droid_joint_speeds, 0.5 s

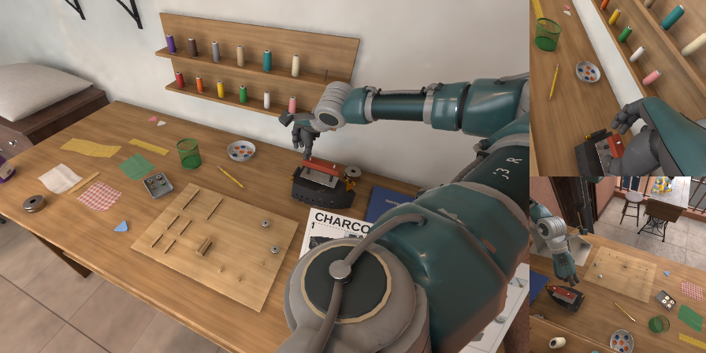R joints 64 121 -85 109 67 -41 50, 288 -624 246, -1 -1 -100, 70 -71 0, 38, tips 15 20 125, 24 73 126, 6 73 125, -10 40 66, -21 39 59. Torso joints 780. Base. Head -60 45. Camera 91 -77 705, 36 -61 -71, -86 -51 0

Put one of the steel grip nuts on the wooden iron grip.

[-0.04, -0.02, -0.04, -0.02, 0.60, 0.30, -1.04, 0.61, 0.000, 0.000, 0.000, 0.000, 0.000, 0.000, 0.000, 0.000, 0.000, 0.000, 0.000, 0.000, 0.000, 0.000, 0.000, 0.000, 0.000, 0.000, 0.000, 0.00, 0.00]
